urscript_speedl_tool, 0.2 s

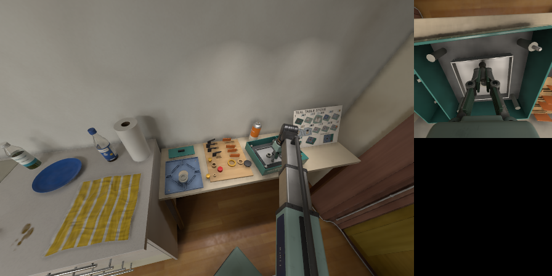R 442 719 560, 1 100 1, -98 1 -20, 10. Base. Camera 789, 0 70 72, 100 0 0

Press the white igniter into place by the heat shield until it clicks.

speedl(in_tool([0.000, 0.001, 0.018, 0.00, 0.00, 0.00]), a=5)
rq_move(255)
set_base([0.000, 0.000, 0.00])
